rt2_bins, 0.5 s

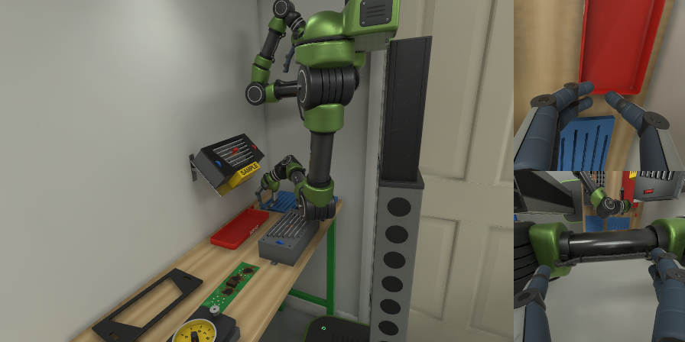R 253 -230 1513, 0 0 -100, 100 0 0, 126, tips 0 -75 146, 12 74 147, -12 74 147. L 425 -123 921, 30 11 -95, 95 -6 29, 15, tips 0 16 145, 12 -16 146, -12 -15 147. Base. Camera -54 969 1471, 40 -86 -31, -92 -40 -7

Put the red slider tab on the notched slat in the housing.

0 128 127 128 128 128 128 0 128 128 128 128 128 128 128 128 128 190 86 113 130 149 118 225 128 128 128 128 128 128 128 128 128 128 128 128
